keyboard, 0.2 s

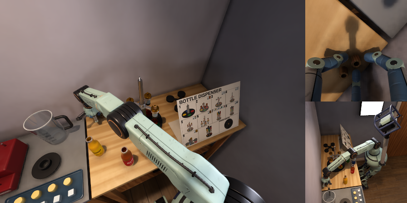R -388 690 497, -14 98 14, -47 -19 86, 36, tips 0 -26 147, 22 13 147, -22 13 146. Base. Camera 712, 0 73 68, 100 0 0

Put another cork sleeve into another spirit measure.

> x10 thumb 0 5 0 index -5 -3 0 middle 5 -3 0
